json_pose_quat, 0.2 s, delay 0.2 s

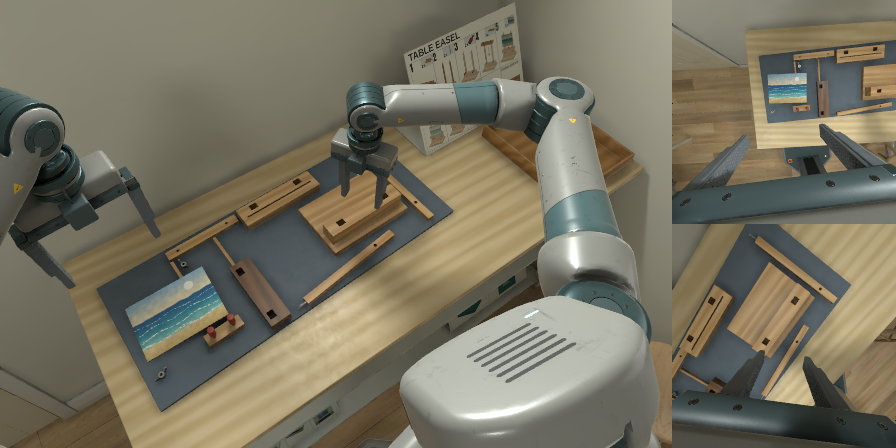R 579 -320 203, -1 0 -100, -91 -41 1, 70. L 608 170 437, 0 0 -100, 0 -100 0, 128. Base. Camera 97 144 1061, 44 -36 -82, -63 -77 -1
{"right": {"position": [0.579, -0.320, 0.203], "rotation": [0.003, 0.840, -0.542, -0.006], "gripper": 0.070}, "left": {"position": [0.608, 0.170, 0.437], "rotation": [0.000, -1.000, 0.000, 0.001], "gripper": 0.128}, "base": [0.000, 0.000, 0.000]}

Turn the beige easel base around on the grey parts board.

{"right": {"position": [0.618, -0.365, 0.105], "rotation": [-0.001, 0.695, -0.719, 0.001]}}
